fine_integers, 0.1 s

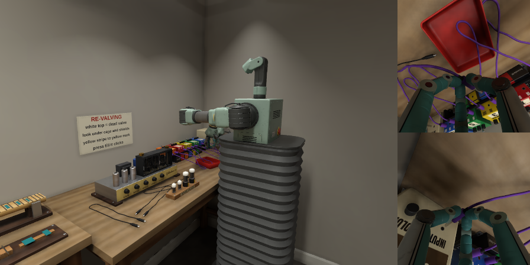R 548 -531 65, 20 5 -98, -20 98 1, 5, tips 0 -13 145, 6 7 143, -4 8 143. L 421 -173 121, 24 -5 -97, 19 98 0, 7, tips 0 12 145, 7 -9 143, -4 -9 143. Base. Camera -313 1092 482, 54 -83 -17, -84 -54 1
54752,-53108,6520,-2917,29173,402,545,0,-1330,14489,633,740,14284,-403,821,14331,42083,-17322,12092,2828,28818,-344,653,0,1248,14507,697,-898,14326,-355,-929,14272,0,0,0

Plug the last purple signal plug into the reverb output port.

56039,-53050,6511,-2871,29130,375,1890,0,1108,12964,-1686,-961,12169,1910,-1074,12024,42080,-17322,12095,2831,28820,-346,1925,0,-1210,12964,-1736,993,12188,1757,1049,12159,5,15,0
